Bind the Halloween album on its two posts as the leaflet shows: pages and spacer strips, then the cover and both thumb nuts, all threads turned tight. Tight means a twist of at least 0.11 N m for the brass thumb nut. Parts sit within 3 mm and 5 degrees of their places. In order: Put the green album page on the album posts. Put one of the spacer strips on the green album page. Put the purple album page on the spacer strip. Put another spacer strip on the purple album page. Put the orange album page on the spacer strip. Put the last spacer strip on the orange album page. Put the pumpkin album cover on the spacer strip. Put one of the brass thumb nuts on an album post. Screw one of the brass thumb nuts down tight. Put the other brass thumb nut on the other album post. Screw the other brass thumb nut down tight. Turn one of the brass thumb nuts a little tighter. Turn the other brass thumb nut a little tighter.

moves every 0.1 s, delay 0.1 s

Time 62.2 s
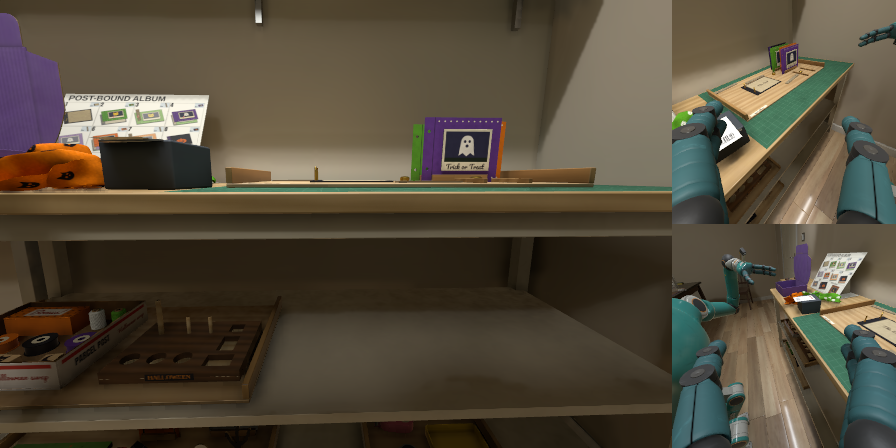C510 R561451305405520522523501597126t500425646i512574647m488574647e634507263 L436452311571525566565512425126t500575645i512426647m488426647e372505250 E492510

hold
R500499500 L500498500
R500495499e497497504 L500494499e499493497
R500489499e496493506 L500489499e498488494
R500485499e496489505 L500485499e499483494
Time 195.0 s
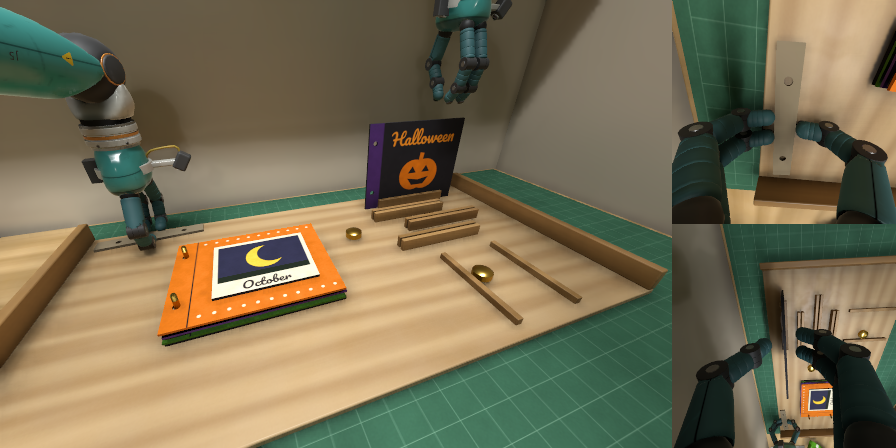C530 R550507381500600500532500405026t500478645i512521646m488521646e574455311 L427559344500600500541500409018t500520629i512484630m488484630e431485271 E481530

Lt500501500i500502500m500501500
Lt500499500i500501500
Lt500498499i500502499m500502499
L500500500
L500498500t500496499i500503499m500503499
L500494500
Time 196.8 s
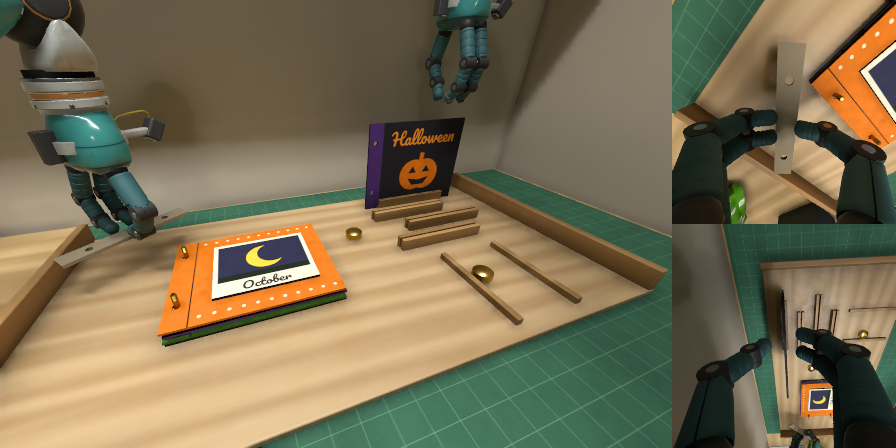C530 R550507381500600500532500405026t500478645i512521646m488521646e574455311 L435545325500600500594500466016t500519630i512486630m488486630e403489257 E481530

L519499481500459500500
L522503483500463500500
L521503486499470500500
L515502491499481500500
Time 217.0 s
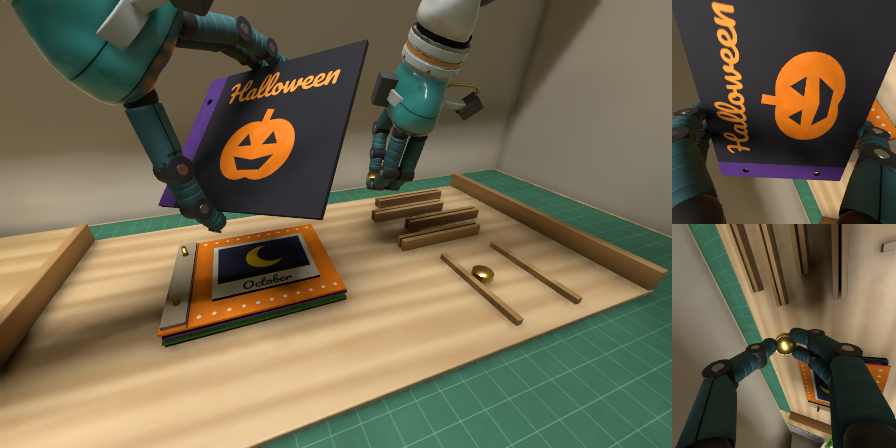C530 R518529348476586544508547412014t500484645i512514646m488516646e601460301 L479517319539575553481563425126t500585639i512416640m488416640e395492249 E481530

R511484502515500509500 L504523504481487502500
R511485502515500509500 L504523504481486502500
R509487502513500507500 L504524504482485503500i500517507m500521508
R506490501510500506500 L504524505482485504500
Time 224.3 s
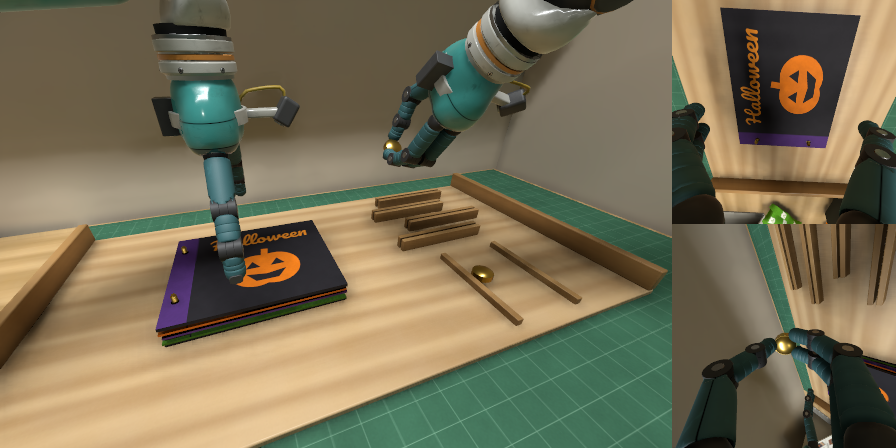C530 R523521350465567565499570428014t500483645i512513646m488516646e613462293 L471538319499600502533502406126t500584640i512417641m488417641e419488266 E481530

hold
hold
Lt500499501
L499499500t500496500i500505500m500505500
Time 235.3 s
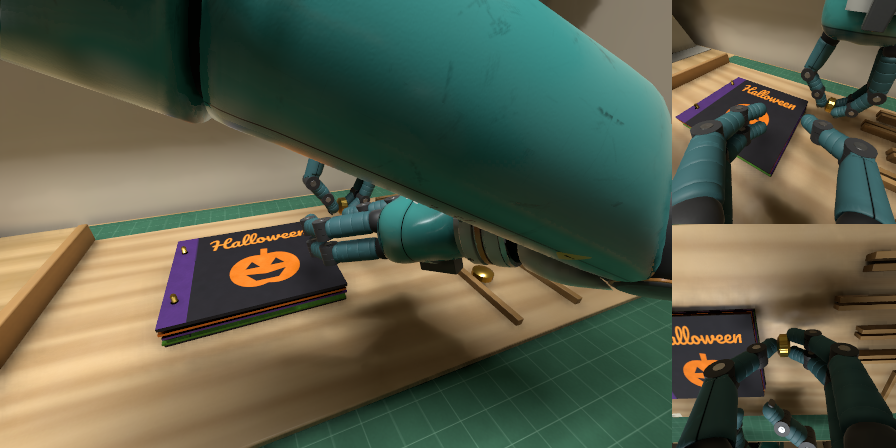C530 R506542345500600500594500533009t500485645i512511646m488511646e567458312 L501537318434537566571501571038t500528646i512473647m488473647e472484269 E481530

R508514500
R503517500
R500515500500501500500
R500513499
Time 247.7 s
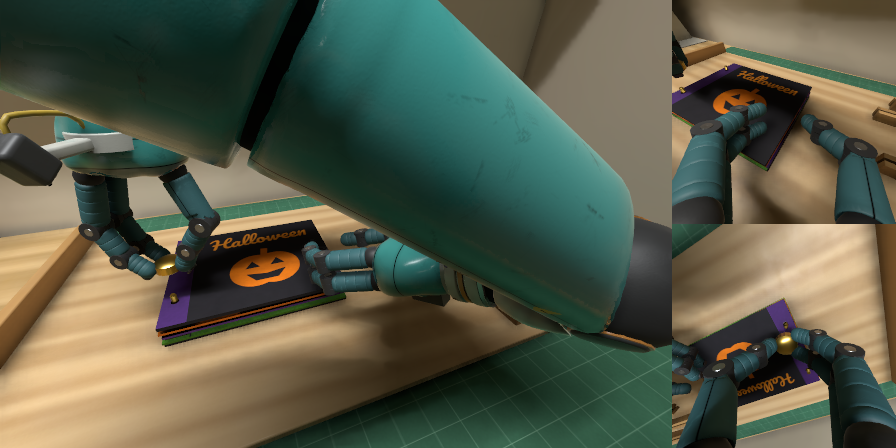C530 R460538307500600500400500507014t500485645i512515646m488515646e532462307 L500547319434537566571501571038t500528646i512473647m488473646e477486267 E481530

R498511492
R499511493
R499507498
R500504500
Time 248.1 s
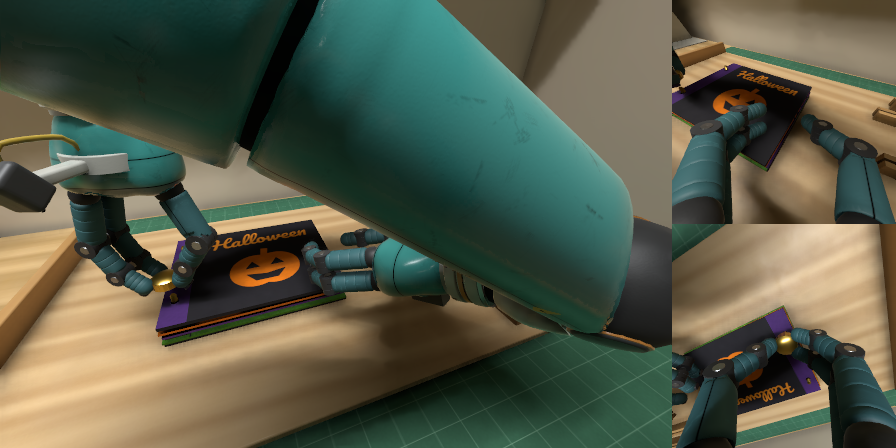C530 R459542305500600500400500507014t500485645i512515646m488515646e531465306 L500547319434537566571500571038t500528646i512473647m488473646e477486267 E481530

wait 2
Lm500500501
hold
R500502501
R500504501
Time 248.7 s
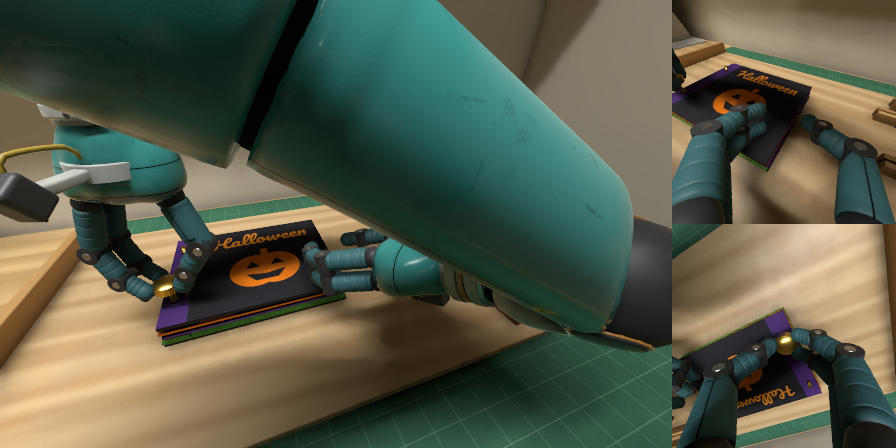C530 R459543305500600500400500507014t500485645i512515646m488515646e531465306 L500547319434536566571500571038t500528646i512473647m488473647e477486267 E481530

R500506500500500499500
R500506500
hold
hold
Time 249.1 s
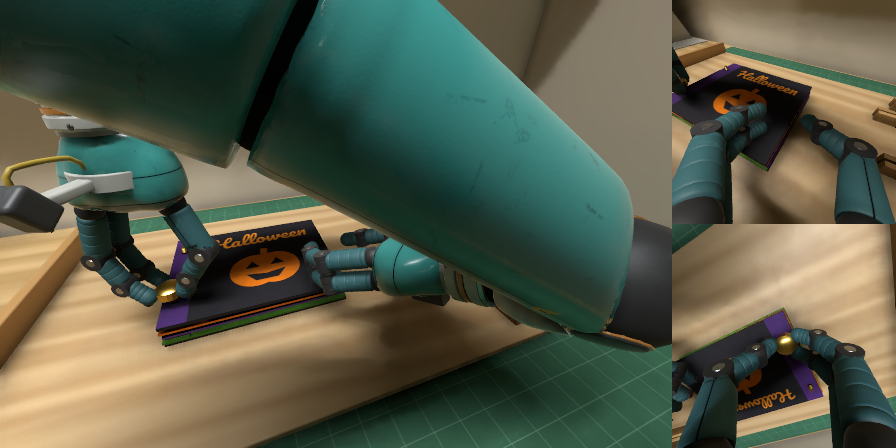C530 R459545305501600500400501507014t500485645i512515646m488515646e530466306 L500547319434536566571501571037t500528646i512473647m488473647e477486267 E481530

hold
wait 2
R500501499500523500500
R499501499500547500500e499496500
R499500499500555499500 Lm500499501
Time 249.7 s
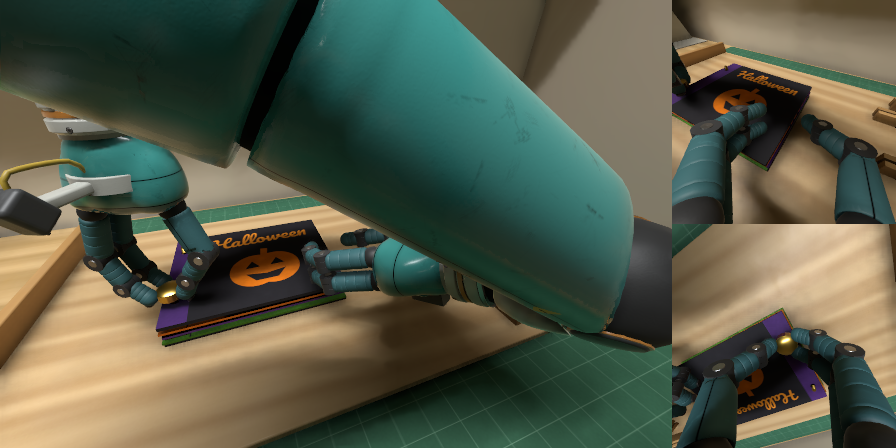C530 R459545305500600500405500531014t500485645i512515646m488516646e530465306 L500547319434536566571501571038t500528646i512473647m488473647e477486267 E481530

R499500500500555499500
R499500500500554499500
R499500500500555500500 Lm500499500
R499500500501556500500
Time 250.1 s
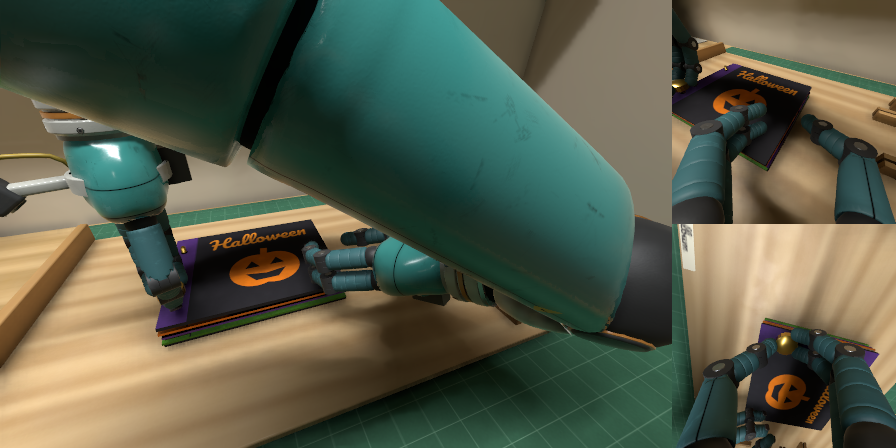C530 R459545305500600500459501591014t500485645i512515646m488516646e530465306 L500546319434536566571501571038t500528646i512473647m488473647e477486267 E481530

R499500500500555499500
R499500500500555499500e497494499
R499500501500555499500
R500500501500555499500
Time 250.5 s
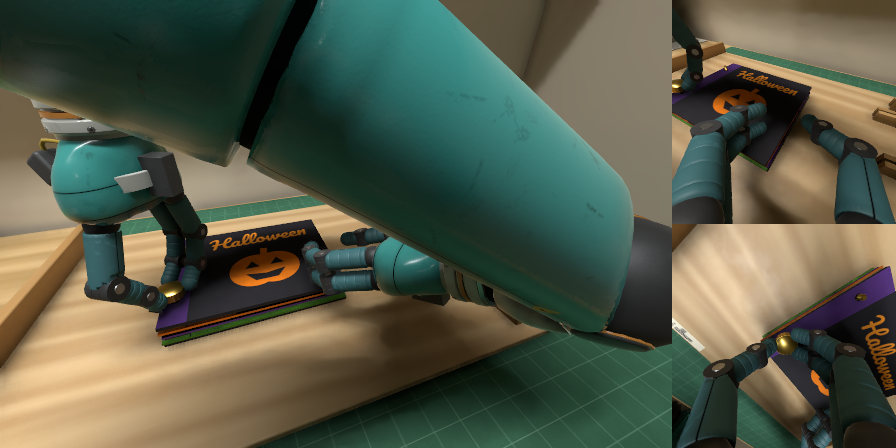C530 R459545305500600500540500591014t500485645i512515646m488516646e529463306 L500547319434536566571501571038t500528646i512473647m488473646e477486267 E481530

R500500501500555499500
R500500501501555499500
R500501501501556499500
R500501501500555499500
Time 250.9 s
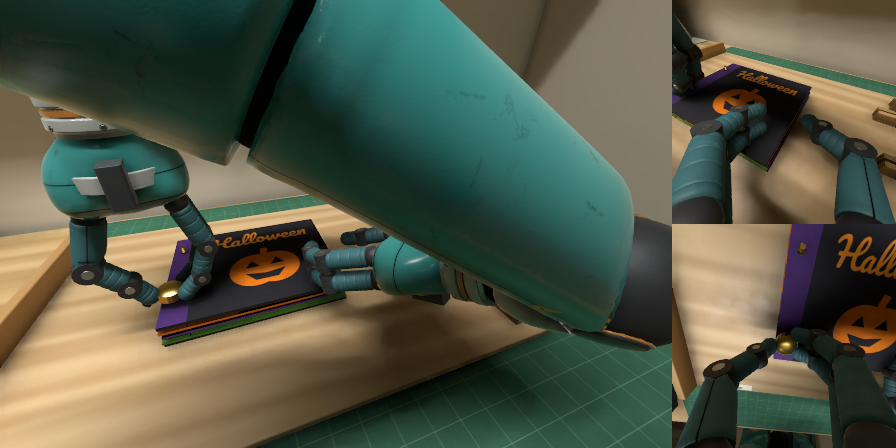C530 R461544308500600500595500531014t500485645i512515646m488515646e530460308 L503545322434536566571500571038t500528646i512473647m488473646e479485270 E481530

R500500501500555499500 Lm500499501
R501500501500556499500e498492498
R501500501501555499500
R501501501501555499500
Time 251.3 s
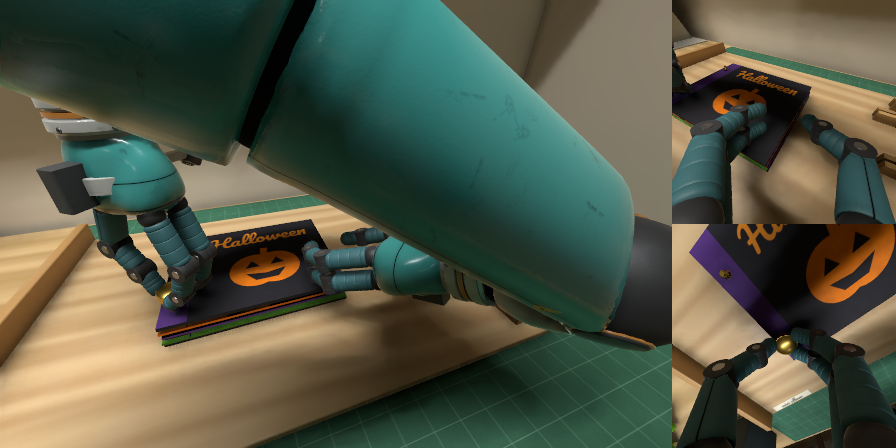C530 R461544308500600500587501450014t500485645i512515646m488515646e529457307 L503545322434537566571500571038t500528646i512473647m488473647e479485270 E481530

R501501501500555499500
R501500500500555500500t500524488
R501500500500556499500
R501500500500555499500
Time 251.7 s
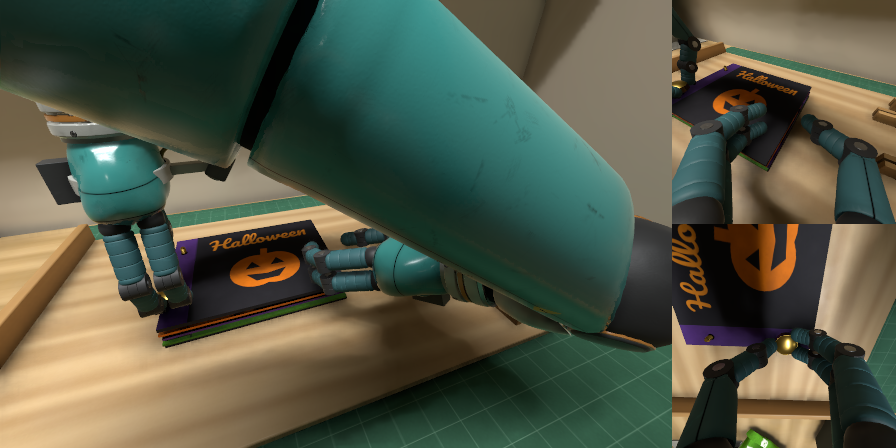C530 R459545306500600501521501402014t500484645i512515646m488515646e526457304 L500547319434537566571501571038t500528646i512473647m488473647e477486267 E481530

R501500500501555499500
R501500500501555499500
R501500500500555499500e495490496
R501500500500555499500
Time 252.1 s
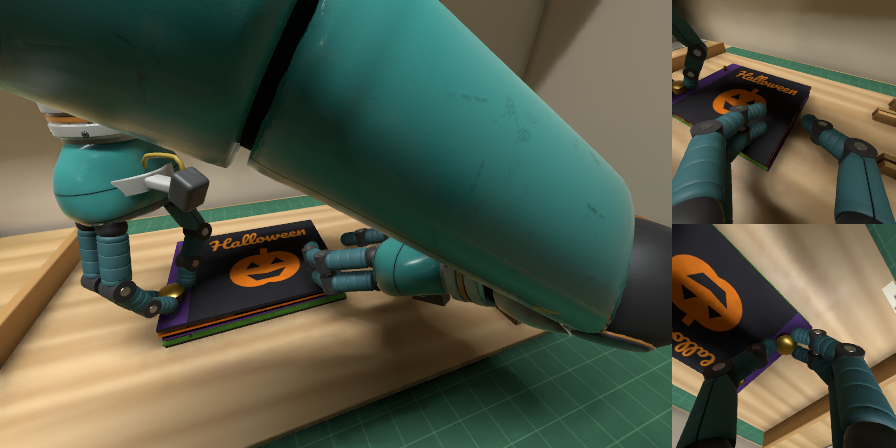C530 R459545305500600501442501419014t500484645i512515646m488515646e525453303 L500547319434537566571500571038t500528646i512473647m488473647e477486267 E481530

R501500500500551499500
R500500500500532499500
R500500500500512500500
R500500500500502500500
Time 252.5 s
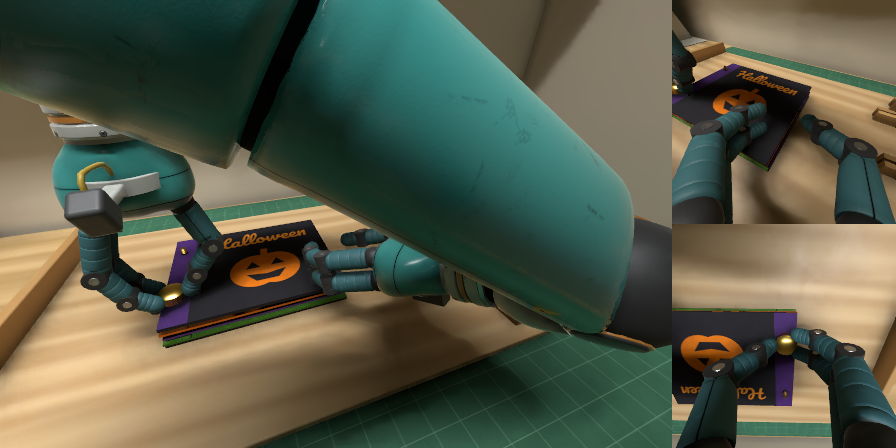C530 R459545305501600500406501465014t500484645i512515646m488515646e523451302 L500547319434537566571500571037t500528646i512473647m488473647e477486267 E481530

hold
Rt500519492i500485494m500483493
Rt500507498i500495498m500494498
Rt500499500i500501500m500501500
Rt500498499i500502500m500502500 Lm500498501
Rt500497499i500503500m500503500
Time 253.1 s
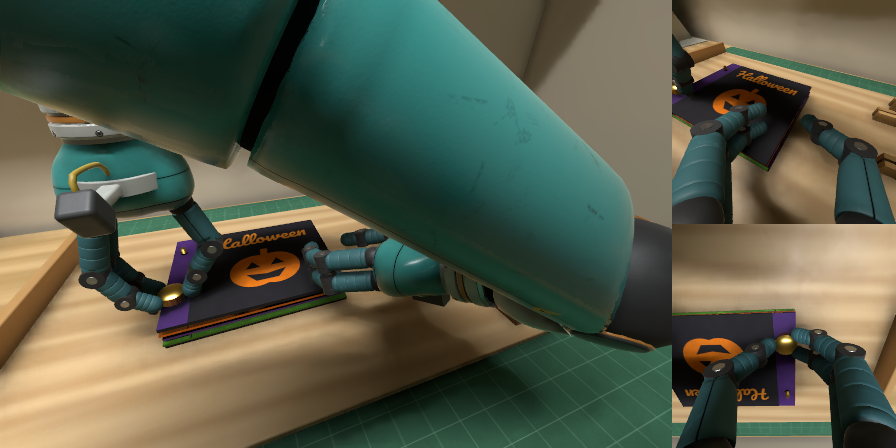C530 R459545305500600500406500466018t500482646i512517646m488517646e523451302 L500547319434537566571500571037t500528646i512473647m488473647e477486267 E481530

R500500501t500497500i500504500m500504500
R500499501t500495500i500506500m500506500 Lm500498500
R500497501i500504500
R500496500500496500500t500497500m500503500
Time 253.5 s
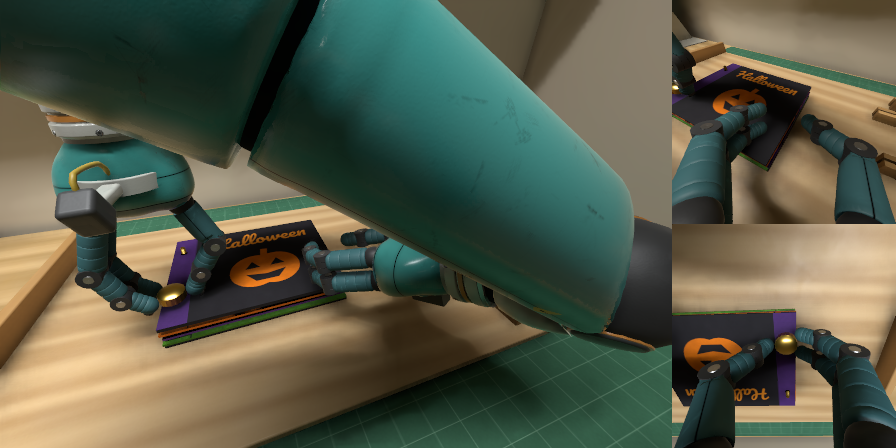C530 R459545305501600500406501466027t500478645i512522646m488522646e523450302 L500547319434537566571501571038t500528646i512473647m488473646e477486267 E481530

R500496500500477500500
R499497501500456501500 Lm500498501
R499499502500447501500t500499500
R498500501499445501500
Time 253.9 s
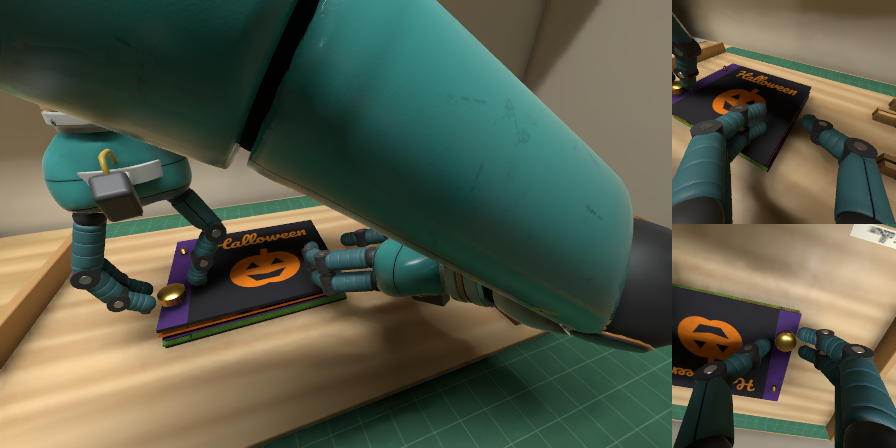C530 R459543305500600501430500428030t500476645i512523646m488524646e525452303 L500547320434536566571500571038t500528646i512473647m488473646e477486267 E481530

R498499501499445501500
R499500501500445501500
R499500501500445501500
R499500500500446501500
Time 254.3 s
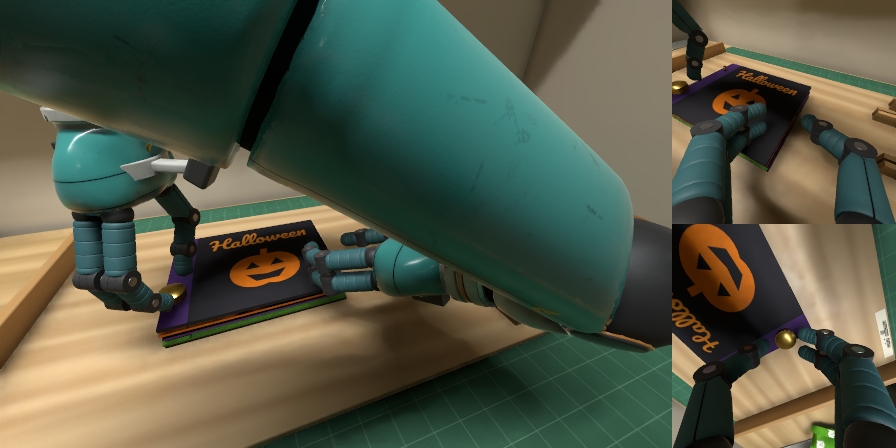C530 R459543306500600501506501400031t500475645i512523646m488524646e527456304 L500547319434537566571500571038t500528646i512473647m488473646e477486267 E481530

R499500500500445501500
R499500500500445501500
R499500500500445500500
R499500500500445500500
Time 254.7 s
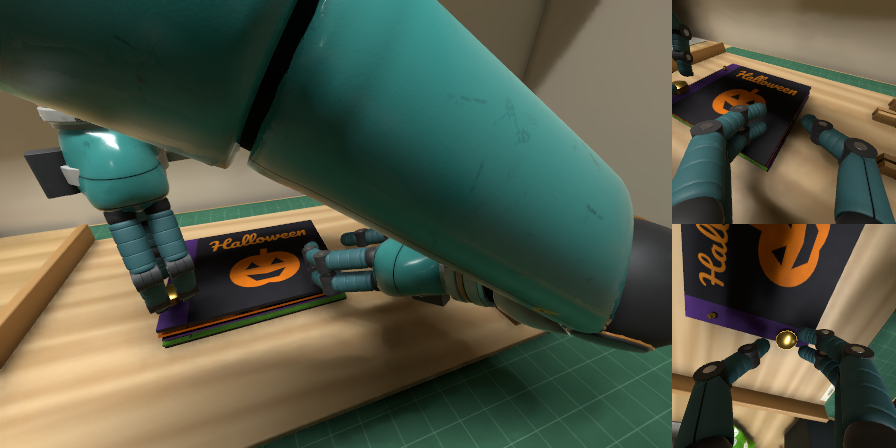C530 R458543305499600501578501438031t500475645i512523646m488524646e528459305 L500547319434537566571500571038t500528646i512473647m488473646e477486267 E481530

R499501499499445501500e501503501 Lm500499501
R500500500499445501500
R500500500500445501500
R500500500500445501500
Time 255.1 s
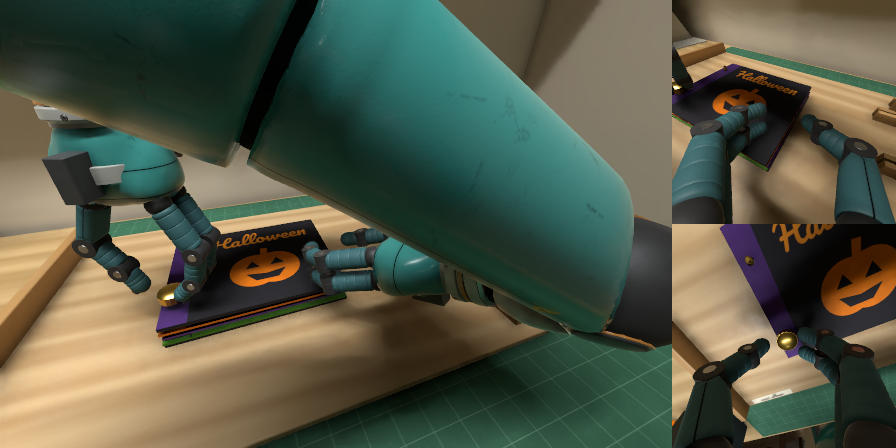C530 R458543305500600500599500516031t500475645i512523646m488524646e528460305 L500547319434536566571501571038t500528646i512473647m488473647e477486267 E481530

R500500500500445501500
R500500499500445501500
R500501499500445500500
R500501500499445500500
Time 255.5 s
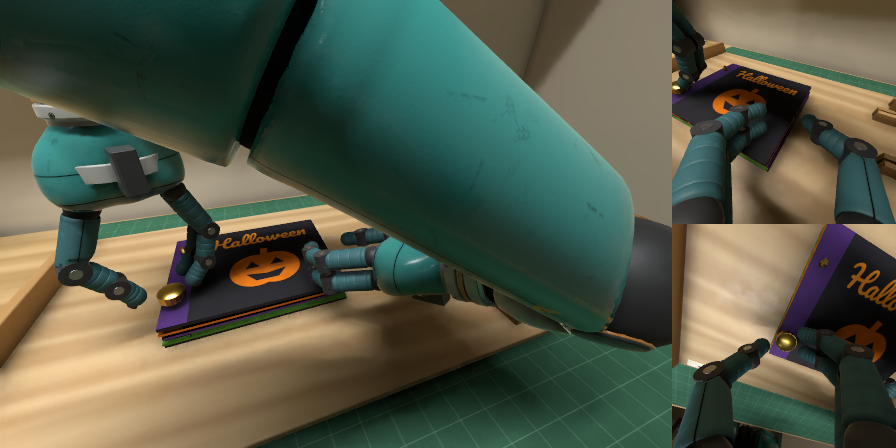C530 R458543305500600500554500584031t500475645i512523646m488524646e529462306 L500547319434536566571500571038t500528646i512473647m488473647e477486267 E481530

R500500500499444501500
R501500501500445501500
R501500501500445501500e501500500 Lm500498501
R501501500499445501500
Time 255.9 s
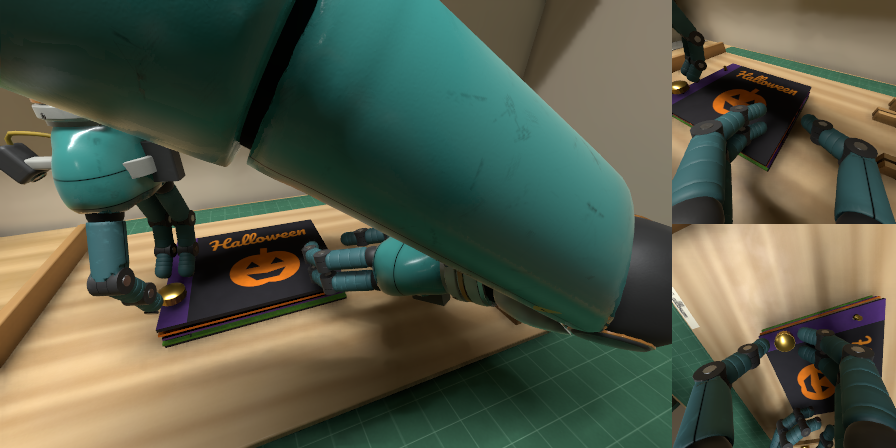C530 R459543305500600500473500596031t500475645i512523646m488524646e530464306 L500547319434536566571500571038t500528646i512473647m488473647e477486267 E481530

R500501500499445501500
R500503501500445500500
R500502501500445501500
R500502501500449501500
